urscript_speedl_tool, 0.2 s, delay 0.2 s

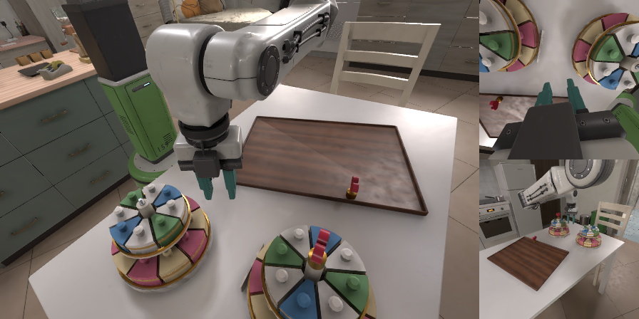R -66 302 263, -1 100 0, -100 -1 5, 32. Base. Camera 484, -7 66 75, 99 10 0

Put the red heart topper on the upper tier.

speedl(in_tool([-0.092, -0.203, 0.053, 0.01, -0.01, 0.21]), a=5)
rq_move(168)
set_base([0.000, 0.000, 0.00])
